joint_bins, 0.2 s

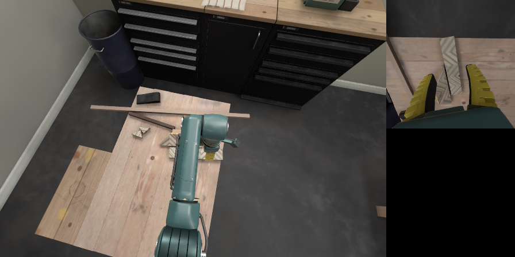R joints -6 -8 77 24 0 -92 81, 431 -12 133, 0 0 -100, -96 -27 0, 66. Torso joints 554. Base. Camera 255 12 785, 35 8 -93, 22 -98 0

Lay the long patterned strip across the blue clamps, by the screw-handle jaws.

128 130 124 126 128 130 140 183 128 128 128 128
